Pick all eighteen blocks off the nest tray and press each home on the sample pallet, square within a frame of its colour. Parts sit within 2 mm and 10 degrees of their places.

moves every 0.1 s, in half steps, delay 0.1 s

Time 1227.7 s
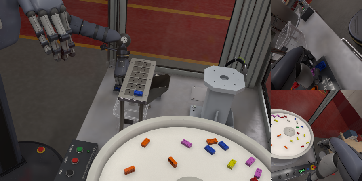C538 R460584395500600500567500426096t515488623i521606624m504606625r487607622l472604602e371569399 L495742562514599498515500599002t517465606i518440609m506456575r490460566l479461559e422669589

L501498496t500499500i500504500
L500498492501500499500t500498500
L500500492t500497500
L498506496t501497498i501504498m500500499
L499508499t500501500i500501500m500501500
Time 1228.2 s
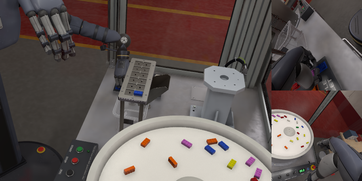C538 R461584395500600500567500426096t515488623i521606624m504606625r487607622l472604602e371569399 L496742561514599498515500599000t517464606i518444608m506456575r490460566l479461559e422670589

L500510500t500499499i500502499
L500510500t501493496i501507496m500500498r500499498l500500498
L500510500t500499501i500499501m500499500r500500501l500500501
L497510500i499496502r500500501l500500501
L497510500
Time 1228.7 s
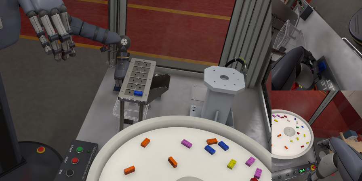C538 R461584395500600500567500426096t515488623i521606624m504606625r487607622l472604602e371569399 L496744560514599498515500599000t518460604i519448605m506457573r490460565l478461558e423670588

L497512500i499495503
L497514500i499495503
L497516500t500503503i499494504
L497518500t499503503
L497520500t499504504i498494505
L497522500i498493505
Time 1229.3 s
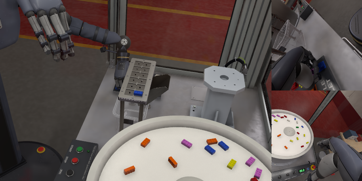C538 R460584395500600500567500426096t515488623i521606624m504606625r487607622l472604602e371569399 L496744560514599498515500599000t518460604i519446605m506456574r490460566l478461560e423670588

Lt499505505i498492506
Li498493506
Lt500501501i500499502m500501499r500500499l501500499
Lt500497499i500503500m500500497r500500497l501500497
Lt501494497i501505498
Lt501493498i501505499m500500497r500500497l501500497
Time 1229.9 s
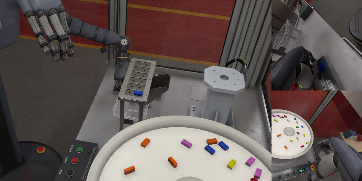C538 R460584394500600500567500426096t515488623i521606624m504606625r487607622l472604602e371569399 L496744560514599498515500599000t518459603i520448604m507456572r490460564l479461558e423671588

Lm500500498l500500498
L497514503t501497500i500502501
L496506504t500504502i499495503m500500501r500500501l500500502
L497492503t500511503i498489503m500500504r500500502l500500503
L496474502t500512503i498488503m500501504r500500502
L504448501t500509502i498490502m500500502r500500502l500500502
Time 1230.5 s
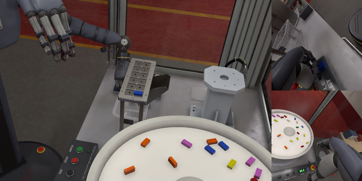C538 R461584395500600500567500426096t515488623i521606624m504606625r487607622l472604602e371569399 L496744560514599498515500599000t518463605i519443606m507456572r490460563l479461557e423670588

L514426502499502501500i499496501m500500501r500500502
L527412503497504503500t500501500i500499500
L533408503497504503500
L537404498496504502500i500501500
L535404494496506502500
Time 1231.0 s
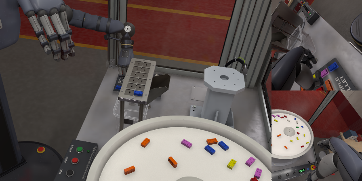C538 R460584395500600500567500426096t515488623i521606624m504606625r487607622l472604602e371569399 L500724561513599497517501599011t518471606i518434608m507456574r490460566l479461559e426664594

L532402488497506503500
L529404483497504503500
L527406473496504502500
L526408465497504503500
L523412453497504503500
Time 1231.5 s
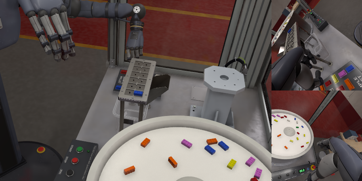C538 R461584395500600500567500426096t515488623i521606624m504606625r487607622l472604602e371569399 L508698557511599493522505598010t518471606i517435608m507456574r490460566l479461559e436657597

L520416442497504503500e550472499
L515424433497502503500e549472496
L510432423499500504500
L507444415499500504500
L505454411499500504500
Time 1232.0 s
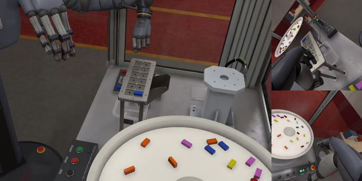C538 R461584395500600500567500426096t515488623i521606624m504606625r487607622l472604602e371569399 L513677541507599491524507597010t518471606i517435608m507456574r490460566l479461559e449650596

L502464405499498504500
L500470401
L497478398499498501500
L496486397499496504500e553454480
L495494398
